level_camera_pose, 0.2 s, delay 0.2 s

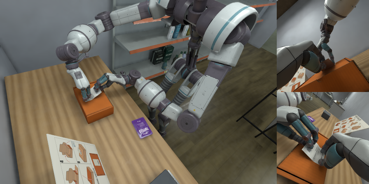R -223 686 578, -1 100 1, 55 1 -83, 27, tips 21 34 153, 30 80 154, 6 82 154. L -155 671 618, -71 50 -48, 41 86 29, 0, tips 22 -50 152, 29 -67 154, 6 -68 154. Base. Camera 1562, 10 73 68, 99 -14 0
R444672394499600501555501417027t500500500i500500500m500500500 L461668405429550452541586529000t500500500i500500500m500500500 B500500500

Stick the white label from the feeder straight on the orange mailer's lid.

R444673395499600501555501417028t500501500i500504501m500500501 L461668405429550452541586529001t500502500i500498500m500498500
